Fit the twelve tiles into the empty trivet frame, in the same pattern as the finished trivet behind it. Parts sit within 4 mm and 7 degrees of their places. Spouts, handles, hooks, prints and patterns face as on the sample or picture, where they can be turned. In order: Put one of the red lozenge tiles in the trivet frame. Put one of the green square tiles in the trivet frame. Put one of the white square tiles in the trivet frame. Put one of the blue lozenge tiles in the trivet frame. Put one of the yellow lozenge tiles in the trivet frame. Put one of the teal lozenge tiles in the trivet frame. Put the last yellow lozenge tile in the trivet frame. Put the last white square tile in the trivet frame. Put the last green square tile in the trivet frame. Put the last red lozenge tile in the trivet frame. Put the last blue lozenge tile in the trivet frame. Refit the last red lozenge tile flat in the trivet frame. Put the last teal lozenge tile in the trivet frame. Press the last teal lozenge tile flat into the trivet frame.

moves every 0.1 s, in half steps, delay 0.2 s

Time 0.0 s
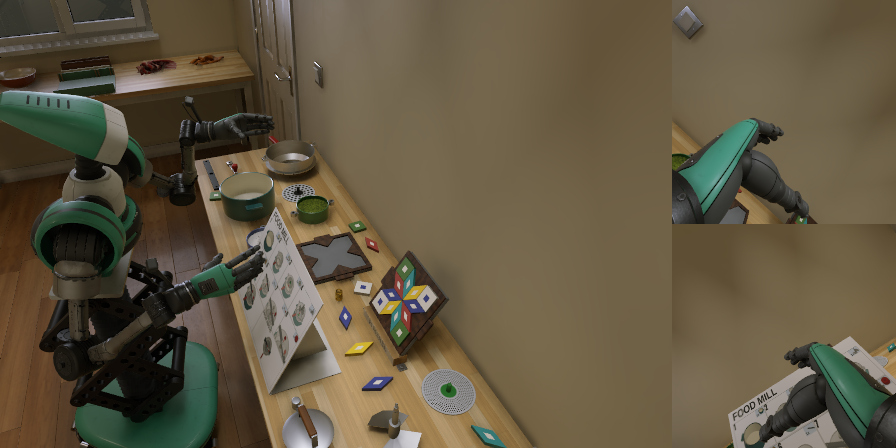C536 R436699483537511592588463469096t515488623i521606624m504606625r487607622l472604602e332757455 L438665588578495437438507422096t515512623i521394624m504394625r487393622l472396602e357743631

hold
Rm500498500
Ri498500500m500481499r500489501l500498501
Ri496500500m500456485r500458494l502476507
Ri495500500m502445462r502437467l506446496
Rm502460457r503450448l507440468
Ri498500500m502483470l505462455
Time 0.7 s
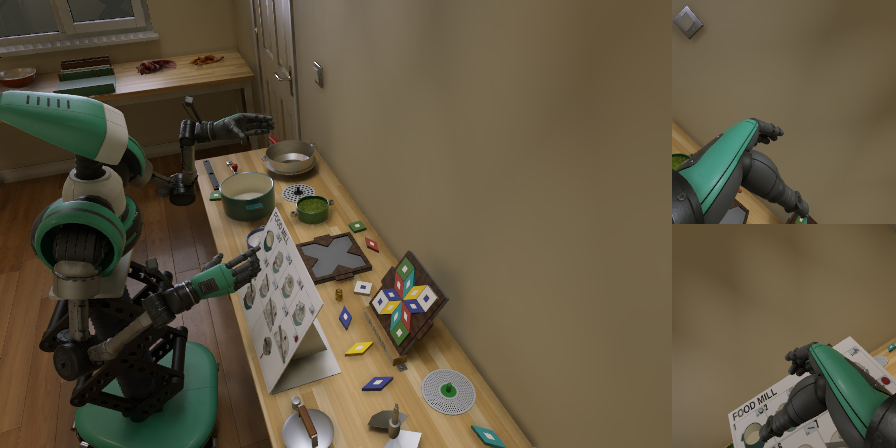C536 R436699483537511592588463469086t515488623i518605624m504571617r487576620l473588608e332757455 L438665588578495437438507422096t515512623i521394624m504394625r487393622l472396602e357743631

Rr501497480l501489465
Rm500499494l500500486
Rm500500495r500500498l500502495
Rr500501496l501501497 Lm500502500
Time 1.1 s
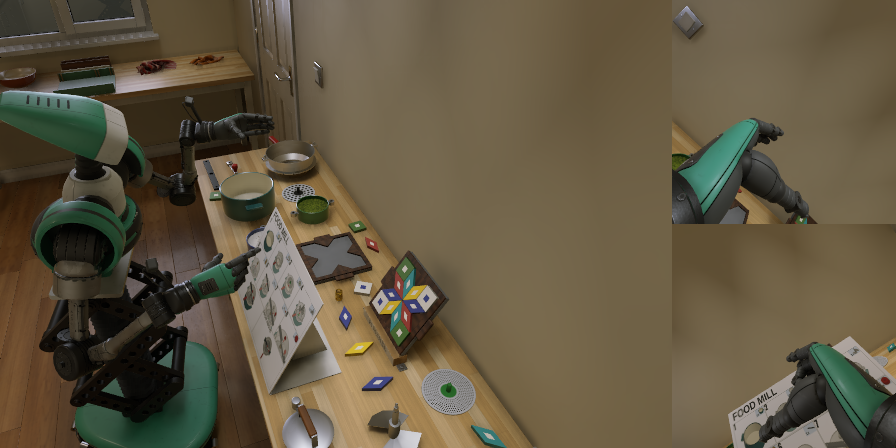C536 R436699483537511592588463469072t515488623i515605624m506543579r490539571l478538564e332757455 L438665588578495437438507422096t515512623i521394624m504394625r487393622l472396602e357743631

Li498500500m500519499r500511501l500502501
Rr500500498l500500499 Li496500500m500544485r500542494l502524507
Rr500500499 Li495500500m502555462r502563467l506554496
Lm502540457r503550448l507560468
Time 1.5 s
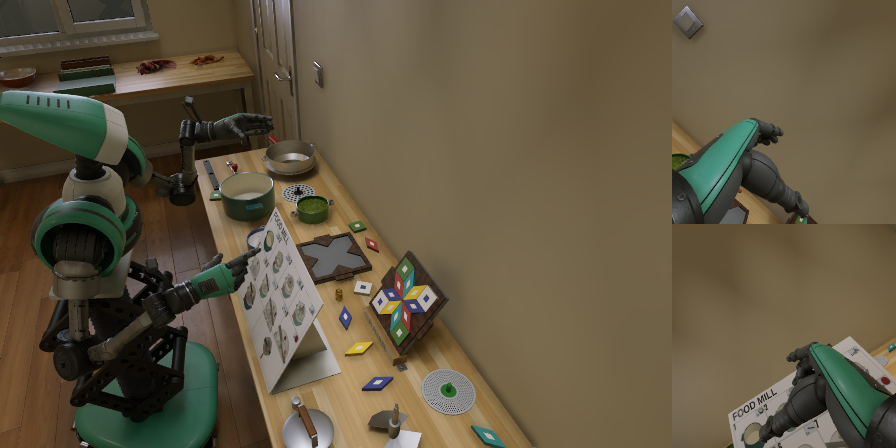C536 R436699483537511592588463469072t515488623i515606624m506543574r490540567l479539560e332757455 L438665588578495437438507422096t515512623i520394624m504407625r487401622l472398603e357743631

Li498500500m502517470l505538455
Ll501511465
Lm500501494l500500486
Lm500500495r500500498l500498495
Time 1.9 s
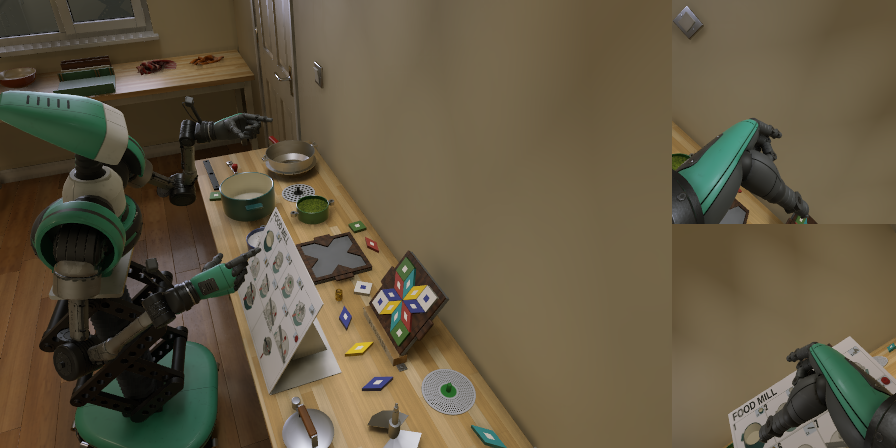C536 R436699483537511592588463469072t515488623i515606624m506543574r490540566l479539560e332757455 L438665588578495437438507422071t515512623i516395624m506456580r490461572l479463570e357743631

R500498500 Lr500499496l501499497
R498492504506496501500 Lr500499496
R498480510513492501500e509498491 Lr500500498l500500499
R496466518523486504500e512494483 Lr500500499
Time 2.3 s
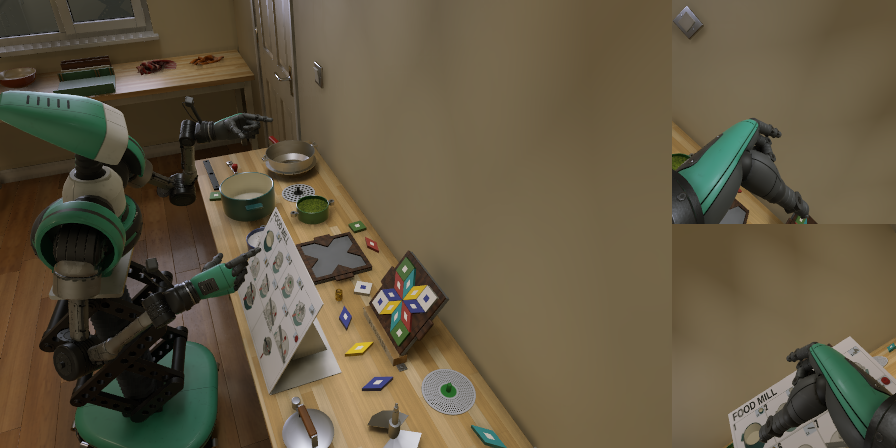C536 R436699483537510592588463469072t515488623i515606624m506543574r490540566l479539560e332757455 L438665588578495437438507422072t515512623i515394624m506457574r490460568l479461560e357743631

R496452523531480503500e517490477
R493440525541474507500e523488473
R490432526549468513500e527486468
R490426526557460519500e532482464
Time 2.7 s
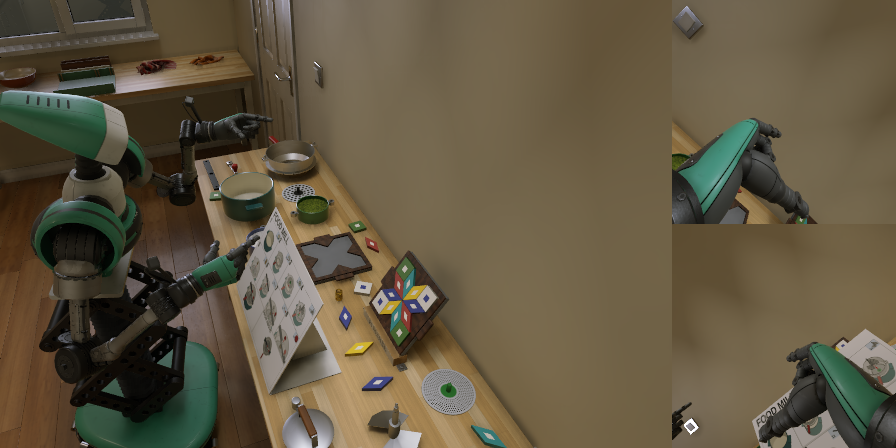C536 R435690487526494596592470473072t515488623i515606624m506543574r490540566l479539560e335756452 L438665588578495437438507422072t515512623i515394624m506457574r490460566l479461560e357743631

R494422524563454526500e536476459
R496420518566450534500e539470456
R502422514569444542500e540466454
R514426508573440552500e542460451
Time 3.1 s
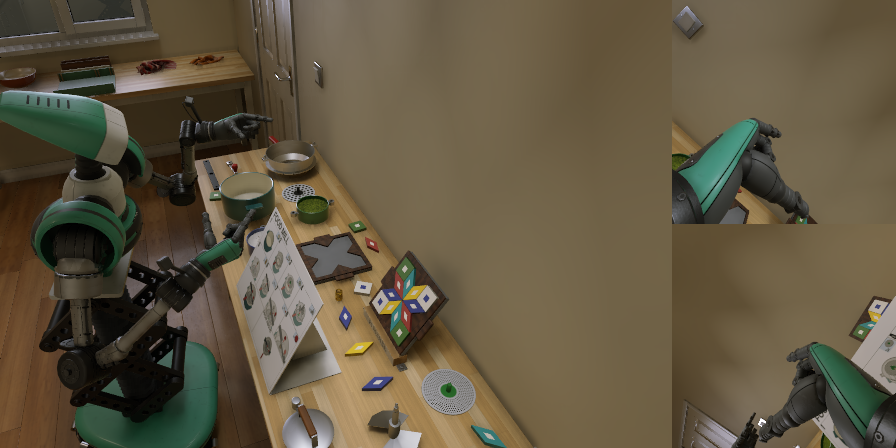C536 R432673492502457590599492494072t515488623i515606624m506543574r490540566l479539560e341752445 L438665588578495437438507422072t515512623i515394624m506457574r490460566l479461560e357743631

R529436504572438563500e544452452
R544448500573438572500e544446452
R561460497574438579500e542440451
R578476493574444588500
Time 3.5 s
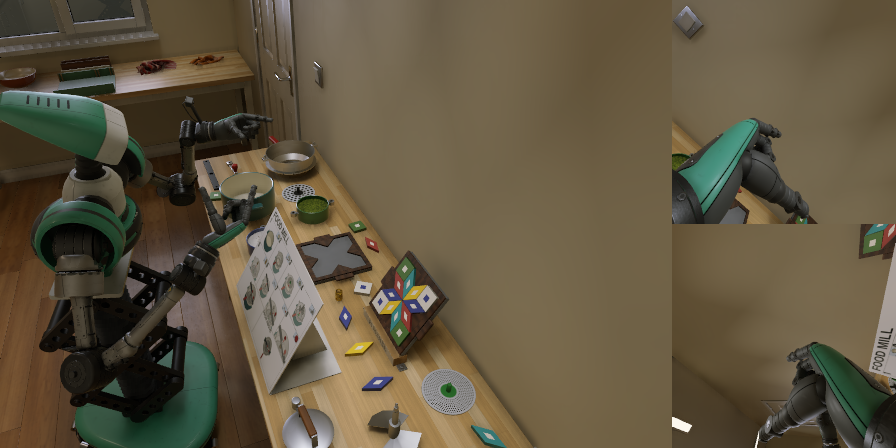C536 R436658492496417556589522539072t515488623i515606624m506543574r490540566l479539560e350744435 L438665588578495437438507422072t515512623i515394624m506457574r490460566l479461560e357743631

R593492489576450595500
R600510481577462598500
R605526471576474600500
R602538458576488600500
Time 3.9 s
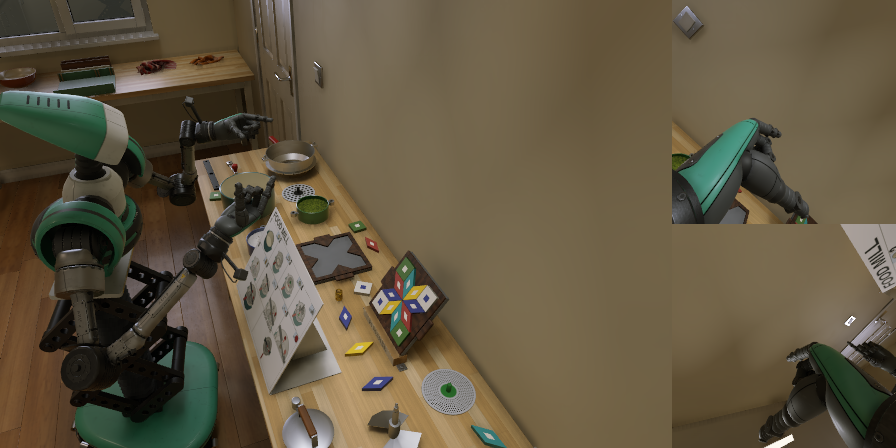C536 R455653489541409512547532583072t515488623i515606624m506543574r490540566l479539560e359731426 L438665588578495437438507422072t515512623i515394624m506457574r490460566l479461560e357743631

R593550443575500597500e525422474
R575558431574514594500e520428480
R552564423571524591500e509426480
R526564417565532584500e503426484
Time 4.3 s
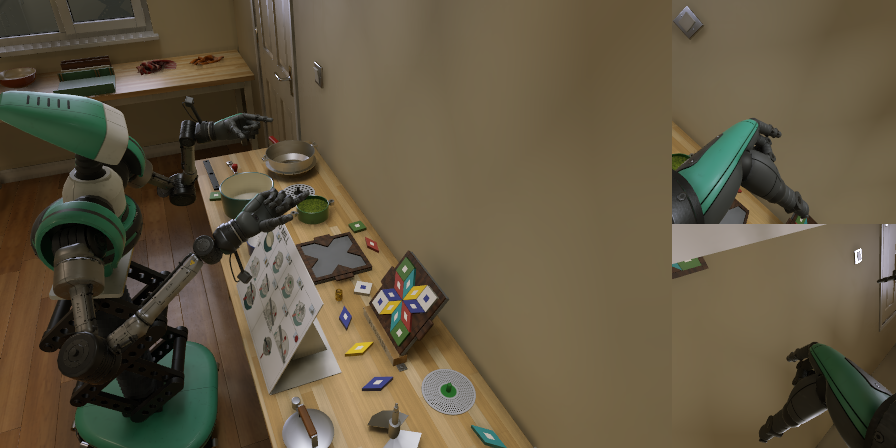C536 R477664478588459478527506596072t515488623i515606624m506543574r490540566l479539560e365715420 L438665588578495437438507422072t515512623i515394624m506457574r490460566l479461560e357743631

R502562418561536578500e494434484
R479558420557540574500e489440486
R461552426551542567500e487446490
R448542435545542560500e483454490
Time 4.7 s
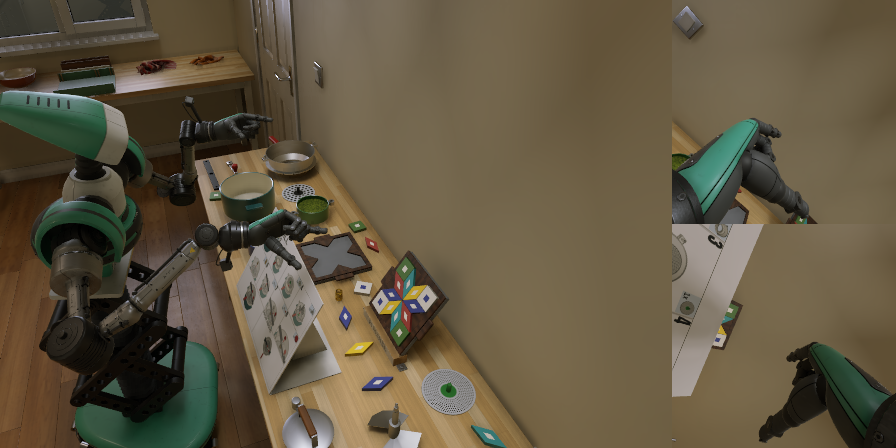C536 R481680461584528454551486585072t515488623i515606624m506543574r490540566l479539560e366701416 L438665588578495437438507422072t515512623i515394624m506457574r490460566l479461560e357743631

R441534445542540552500e484462493
R438526452537536545500
R438520461530532540500
R446514469525528533500
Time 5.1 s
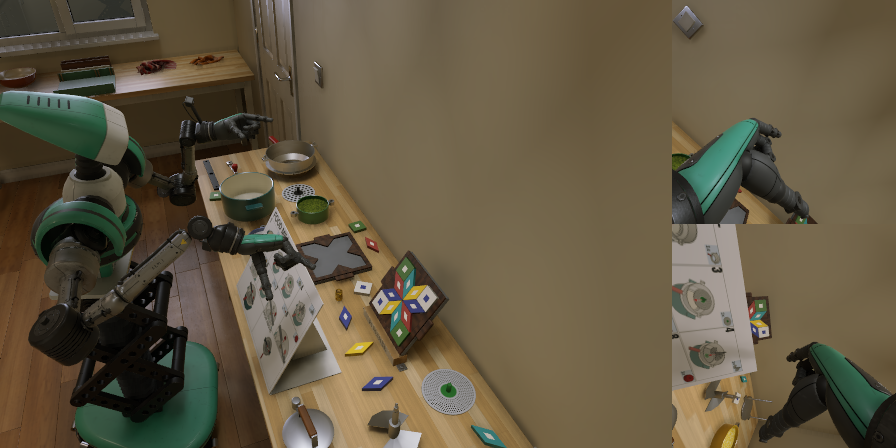C536 R469690448550572451578488561072t515488623i515606624m506543574r490540566l479539560e363690414 L438665588578495437438507422072t515512623i515394624m506457574r490460566l479461560e357743631

R455508478519522526500
R465506484513516519500
R478504490508510512500e499500497
R489502495
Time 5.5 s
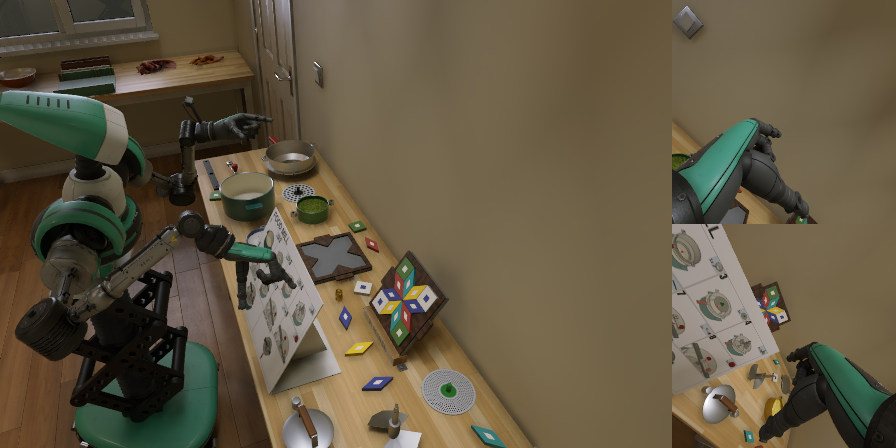C536 R458693442524587457589498545072t515488623i515606624m506543574r490540566l479539560e359685413 L438665588578495437438507422072t515512623i515394624m506457574r490460566l479461560e357743631

hold
hold
L506498507503500503500t500499500i500501500
L511496514506500507500t500494502i500506502
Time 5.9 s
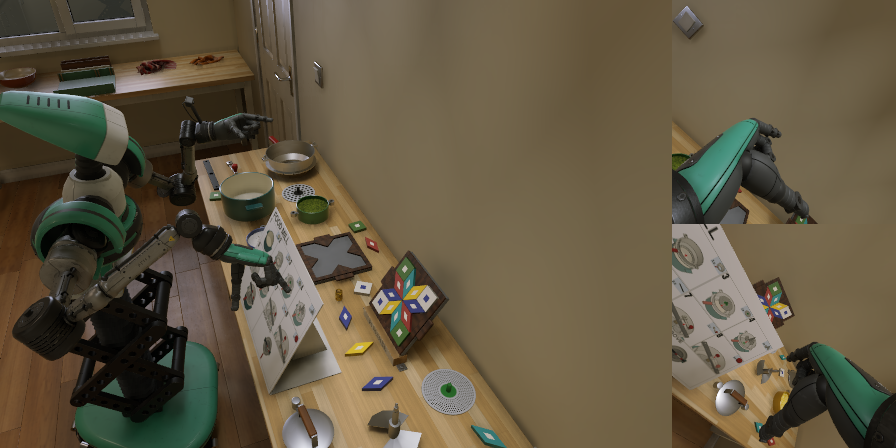C536 R456694441519589459591500542072t515488623i515606624m506543574r490540566l479539560e358684413 L438665588578495437438507422072t515512623i515394624m506457574r490460566l479461560e357743631

L520494524509500513500t500488501i500511501
L529496533513500519500t500485501i500515501
L538502543519500526500t500489500i500511500
L542510547522498530500t500490500i500510500
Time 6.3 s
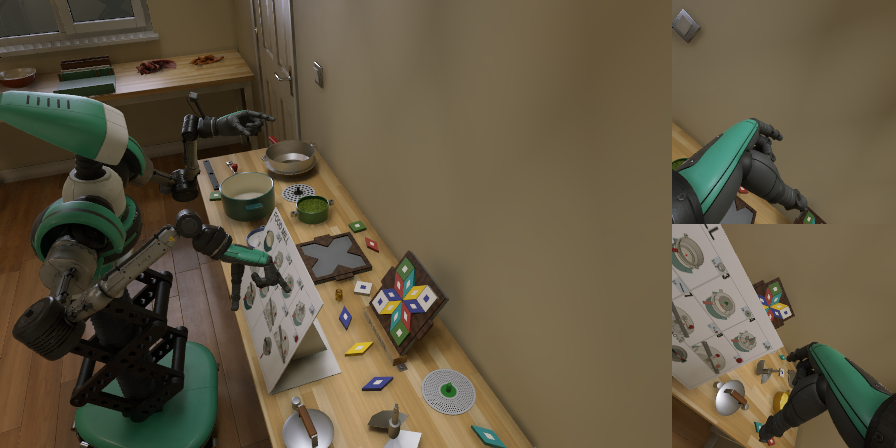C536 R455694441519589458591500542072t515488623i515606624m506543574r490540566l479539560e358684413 L441665591578504437437507423058t515503625i515404626m506457574r490460566l479461560e359740633

L543518550523498532500t500489500i500511500
L544526548525500533500t500496500i500504500r500500499l500500499
L541534545525500533500r499500500l501500500
L540540542525498533500t500498500i500502500r499500500
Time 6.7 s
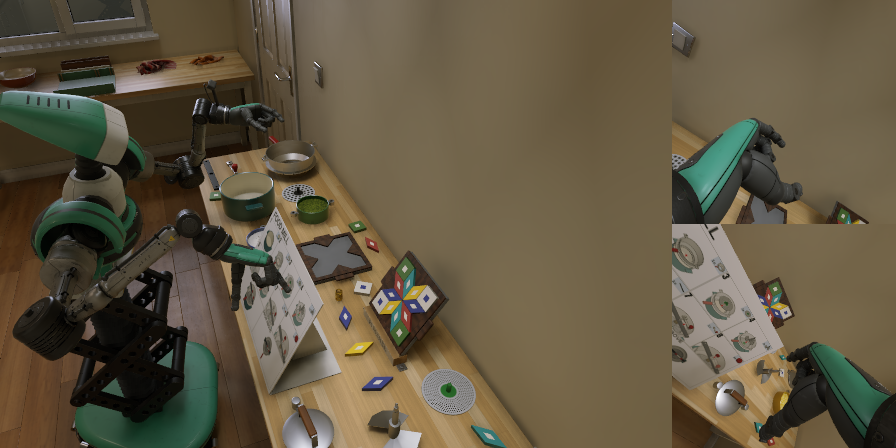C536 R456694441519589458591500542072t515488623i515606624m506543574r490540566l479539560e358684413 L450669601574529440436505423036t515489625i515419626m506457574r490460566l479461560e364730640

L537546539525498533500r500500501
L535550533525498533500t500497500
L533554530523498532500t500497500i500504500r500500499
L530556527522498534500t500491499i500509499m500500498r500500497l500500498
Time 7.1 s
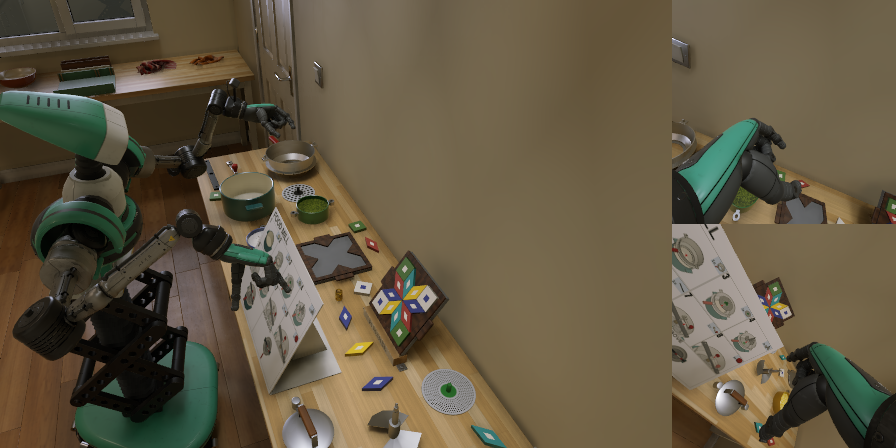C536 R456694441519589458591500542072t515488623i515606624m506543574r490540566l479539560e358684413 L458679610565556448435504424034t515487625i516420626m506457574r490460566l479461560e366722644

L527560523524500535500t500499500i500501500m500499500r500500499l500500499
L525564518525500533500i500497500m500500501r500500501l500500501
L521570516525500531500m500500501l500500501e512480497
L520576513522498530500e511488496
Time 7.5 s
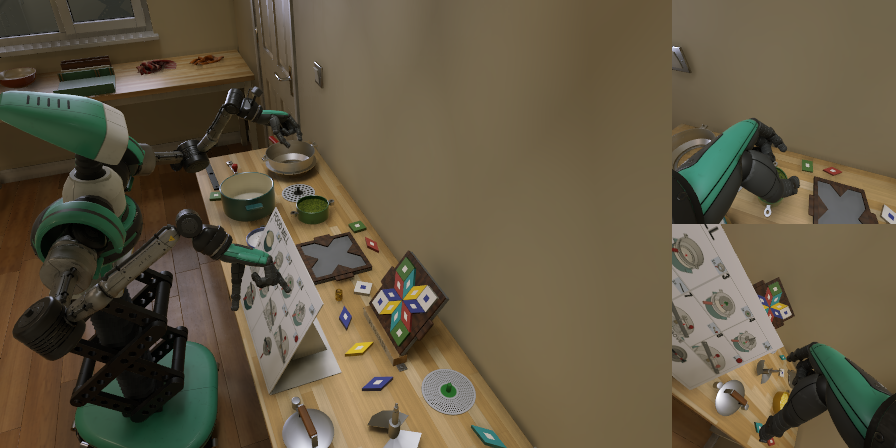C536 R456694441519589458591500542072t515488623i515606624m506543574r490540566l479539560e358684413 L463692615549577459435501424027t515483624i516425625m506456574r490460565l479461559e370716644

L518590514515498520500e494512499
L514606513e474538504
L508614510e461548509
L506612507
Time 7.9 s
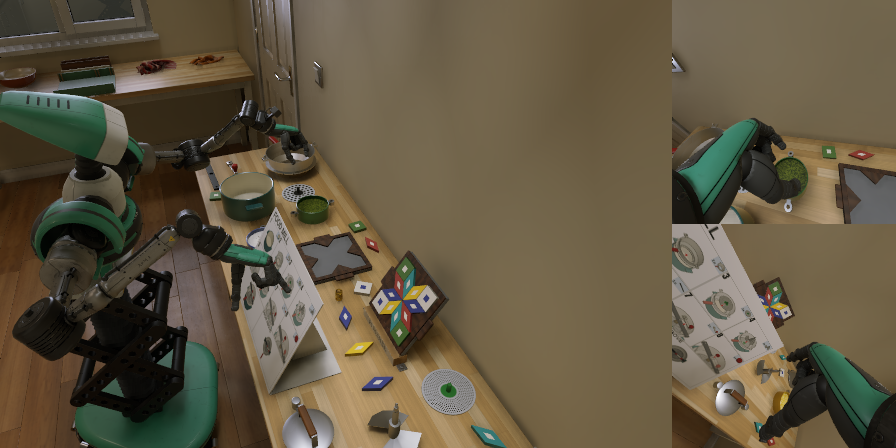C536 R456694441519589458591500542072t515488623i515606624m506543574r490540566l479539560e358684413 L467710618534589471435500424031t515485625i515422625m506456574r490460566l479461560e371715643

L503602503
R500498500 L501588503
L500570500
L500554500
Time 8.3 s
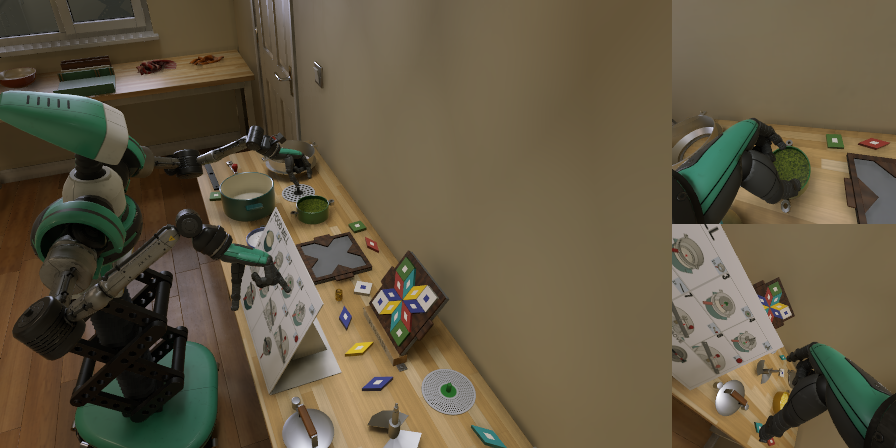C536 R456694441519589458591500542072t515488623i515606624m506543574r490540566l479539560e358684413 L468732620534589470435500424031t515485625i515422625m506456574r490460566l479461560e363724644

L500530500
hold
hold
hold
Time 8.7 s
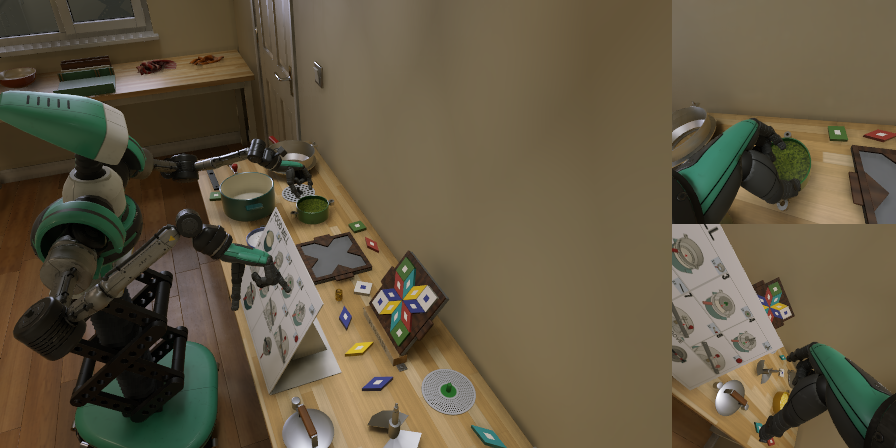C536 R456694442519589458591500542072t515488623i515606624m506543574r490540566l479539560e358685413 L468741620535589470435500424031t515485625i515422625m506456574r490460566l479461560e360729644

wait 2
B503494500
B508484500
R502502496502500501500 B515471500
B521460500
B526451500
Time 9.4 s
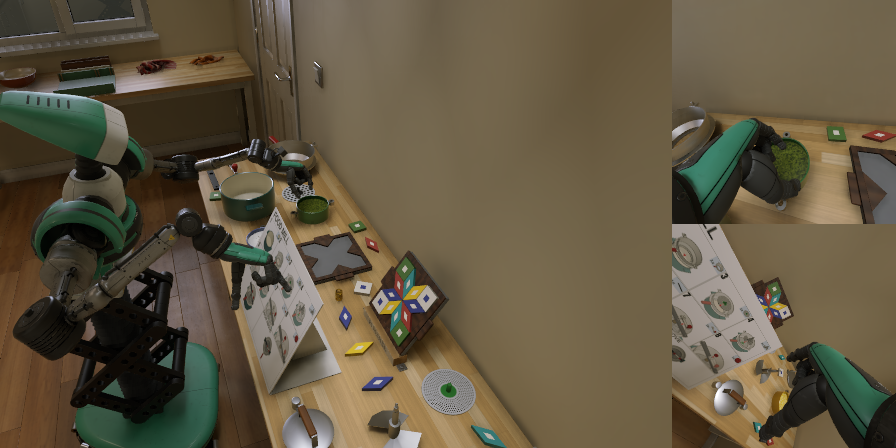C536 R456693441520589458591500542072t515488623i515606624m506543574r490540566l479539560e360685411 L469741619535589470435500424031t515485625i515422625m506456574r490460566l479461560e361729642

B529445501
B530442501
B530441501
B529443500
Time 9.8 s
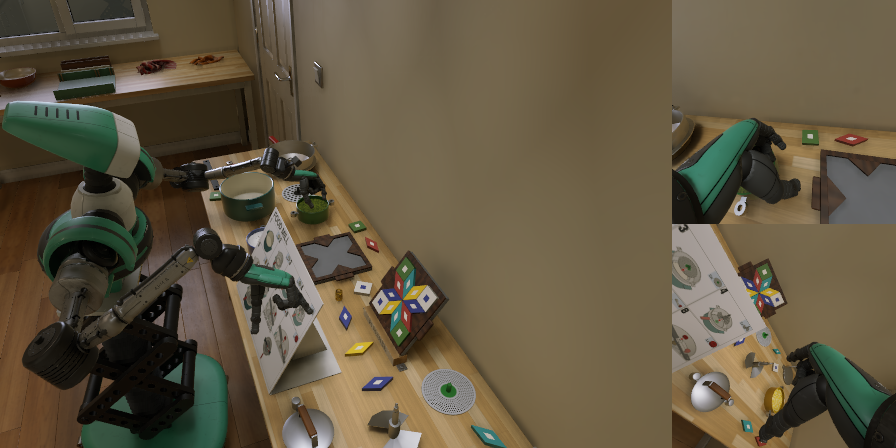C536 R470694422519589459591500542072t515488623i515606624m506543574r490540566l479539560e373685394 L482741601535589470435500424031t515485625i515422625m506456574r490460566l479461560e374729625

B527447500
B524454500
B519464500
B514475500
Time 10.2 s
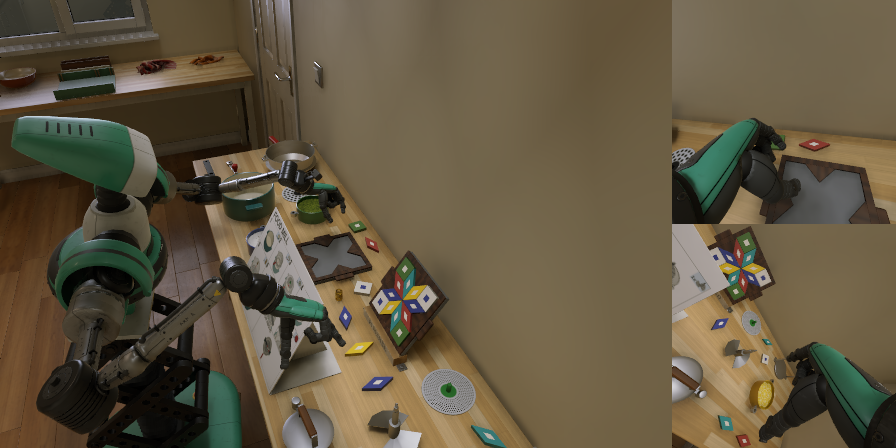C536 R486694401519589459591500542072t515488623i515606624m506543574r490540566l479539560e389685373 L498741579535589471435500424031t515485625i515422625m506456574r490460566l479461560e390729604

B507487500
hold
hold
hold
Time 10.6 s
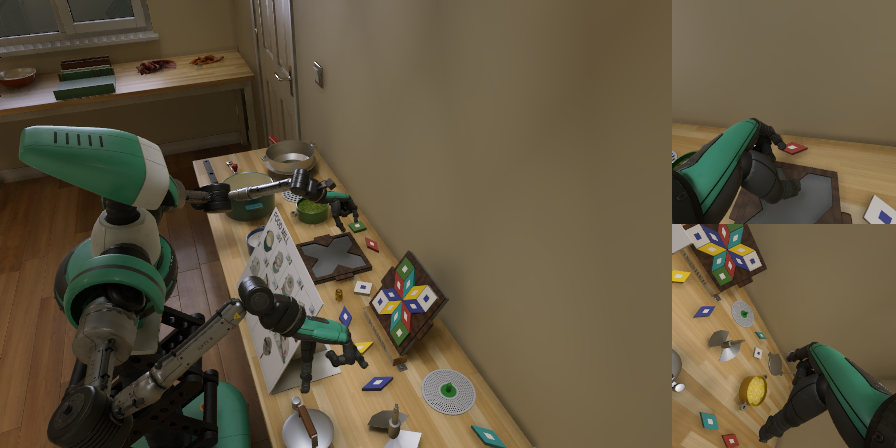C536 R495694391519589459591500542072t515488623i515606624m506543574r490540566l479539560e397685363 L506741569534589471435500424031t515485625i515422625m506456574r490460566l479461560e398729594

hold
hold
L509502504
L515504515
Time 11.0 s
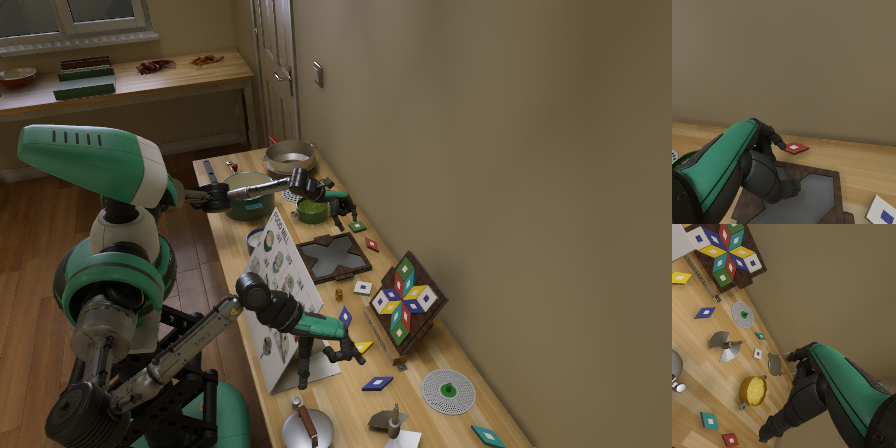C536 R493694392519589459591500542072t515488623i515606624m506543574r490540566l479539560e396685363 L505741570535589470435500424031t515485625i515422625m506456574r490460566l479461560e397729594

L525510527
L535518533
L546534538
L548546539500498500500
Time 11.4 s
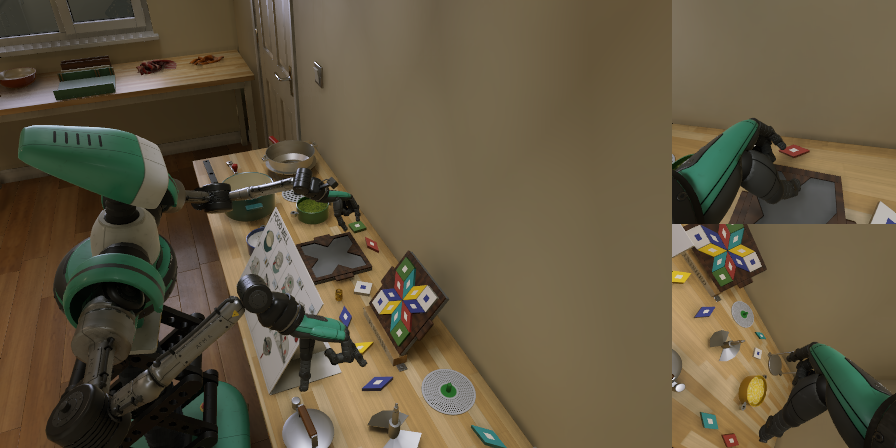C536 R494694391519589459591500542072t515488623i515606624m506543574r490540566l479539560e396685363 L509742572535589470435500424031t515485625i515422625m506456574r490460566l479461560e399728593

L539554535
L530554527
L517548516
L507536508
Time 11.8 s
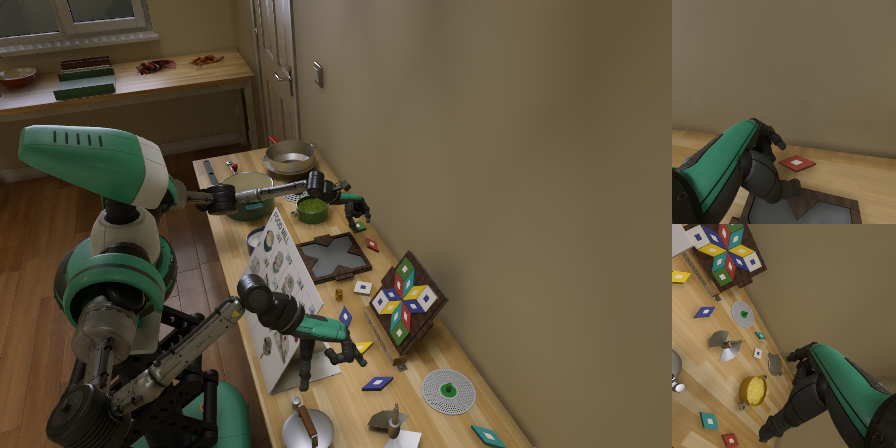C536 R494694391519589459591500542072t515488623i515606624m506543574r490540566l479539560e396685363 L518751580534589470435499424031t515485625i515422625m506456574r490460566l479461560e403728590

L501522503
L500508500
hold
hold
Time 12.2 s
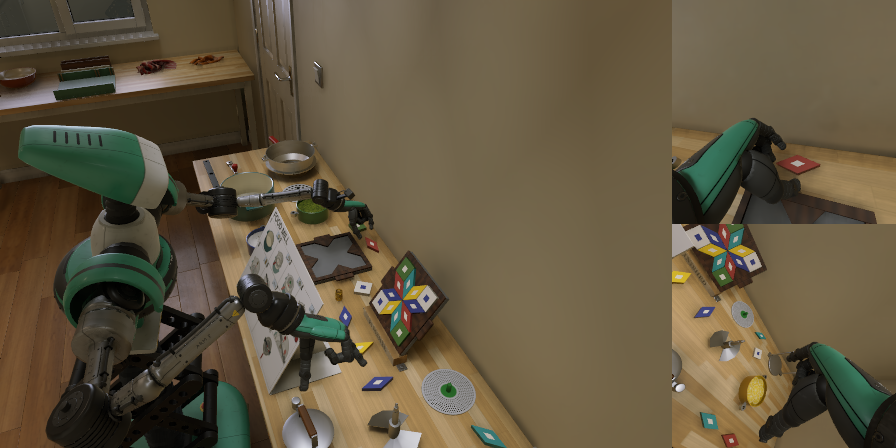C536 R494694391519589459591500542072t515488623i515606624m506543574r490540566l479539560e396685363 L520759582534589471436500423031t515485625i515422625m506456574r490460566l479461560e403730588

hold
hold
L499498502
hold
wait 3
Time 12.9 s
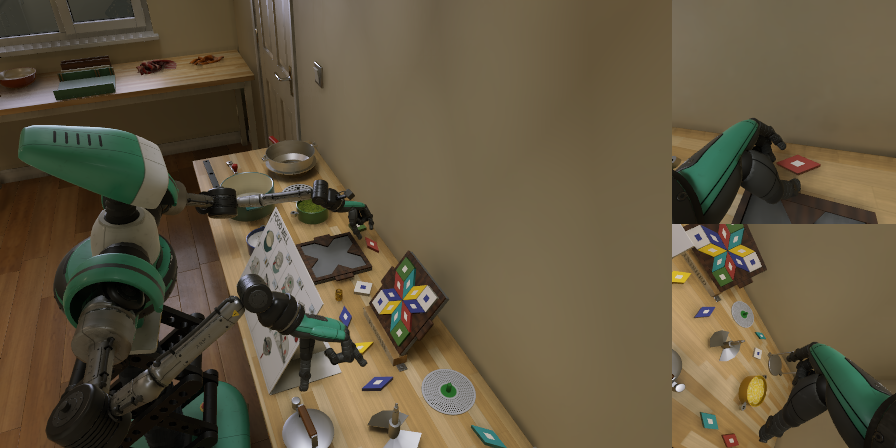C536 R494694391519589459591500542072t515488623i515606624m506543574r490540566l479539560e396685363 L520759582535589471436500423031t515485625i515422625m506456574r490460566l479461560e403730588

L505498498
L510498498
L512500497
L512500499
L512500499
L512498499
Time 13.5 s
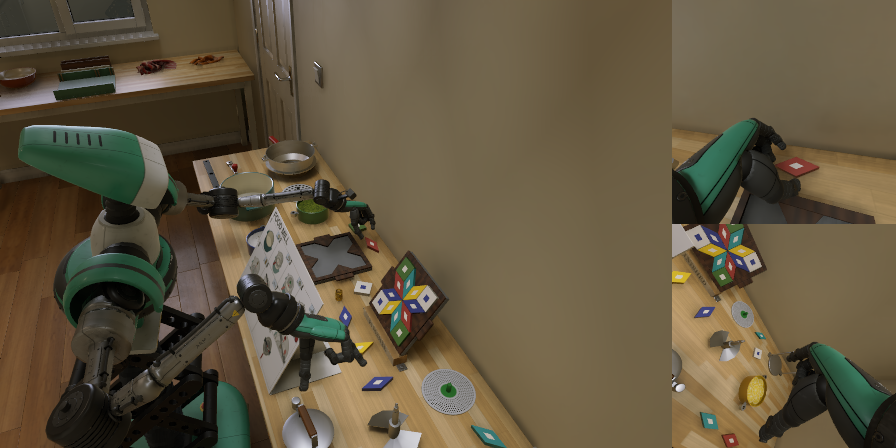C536 R494694391519589459591500542072t515488623i515606624m506543574r490540566l479539560e396685363 L522759582535589471436500423031t515485625i515422625m506456574r490460566l479461560e405730587

L512500499
L509502500
L504508500
L500510500
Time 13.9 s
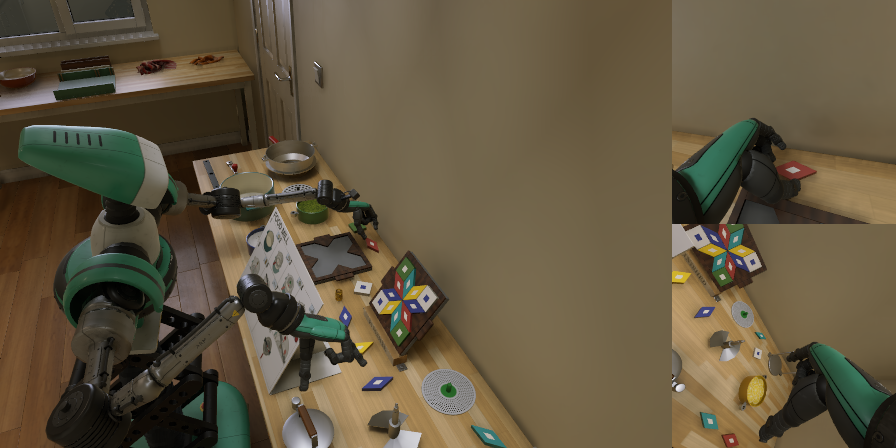C536 R494694391519589459591500542072t515488623i515606624m506543574r490540566l479539560e396685363 L524759582535589471436500423031t515485625i515422625m506456574r490460566l479461560e407729586

L498512499
L498510499
L500510500
L500510500
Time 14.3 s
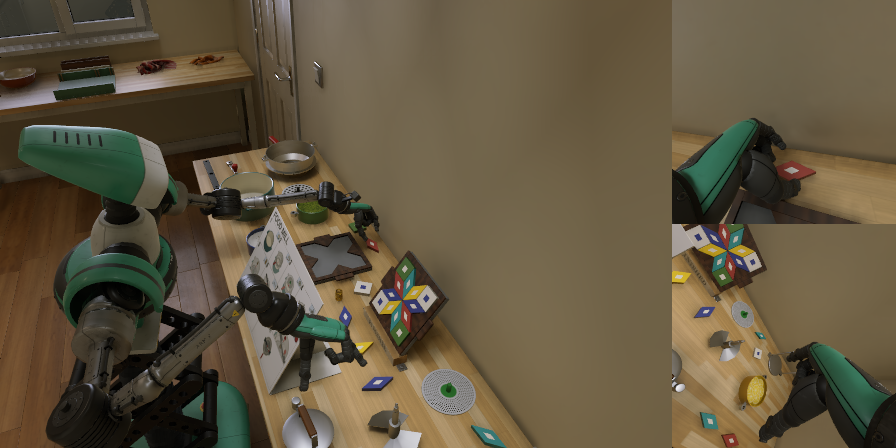C536 R494694391519589459591500542072t515488623i515606624m506543574r490540566l479539560e396685363 L525761582535589471436500423031t515485625i515422625m506456574r490460566l479461560e407729585

L500512500
L500512500
L500510500
L500510500
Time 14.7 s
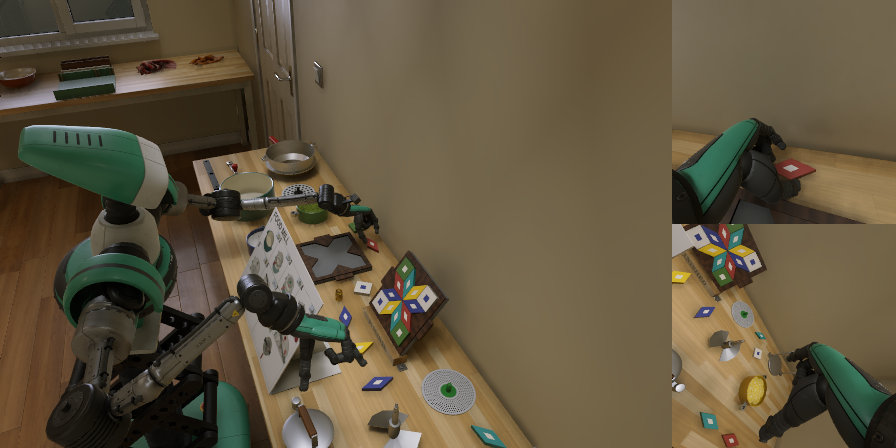C536 R494694391519589459591500542072t515488623i515606624m506543574r490540566l479539560e396685363 L525763581535589471436500423031t515485625i515422625m506456574r490460566l479461560e407730585

L500510500
L500510500
L500510500
L500512500
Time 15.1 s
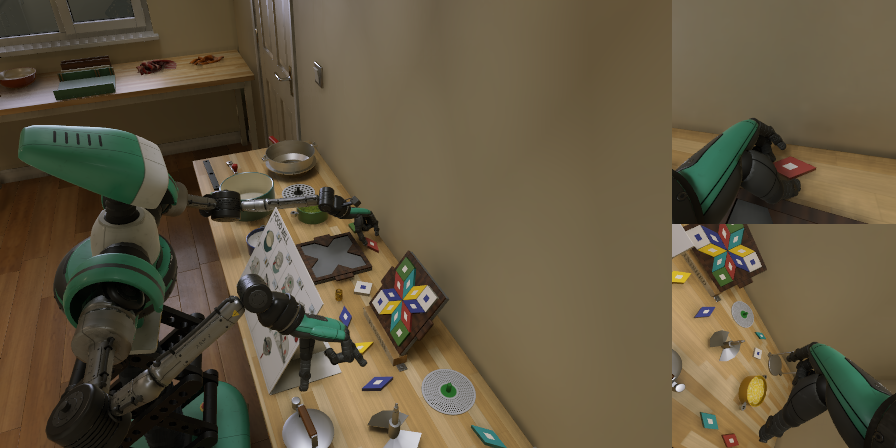C536 R494694391519589459591500542072t515488623i515606624m506543574r490540566l479539560e396685363 L525765581535589471436500423031t515485625i515422625m506456574r490460566l479461560e407731584

L500512500
L497512501
L497510501e498498504
L500510500
